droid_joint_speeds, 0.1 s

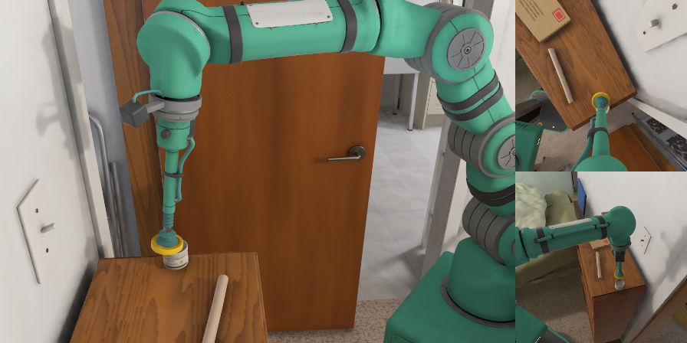R joints -54 23 1 68 -28 95 89, 423 504 65, 8 12 -99, 89 43 12, 0. Torso joints 530. Camera -71 861 488, 58 -67 -46, -76 -65 -1

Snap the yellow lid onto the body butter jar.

[0.13, 0.36, -0.12, -0.35, -0.34, 0.74, -0.48, 1.00, 0.000]
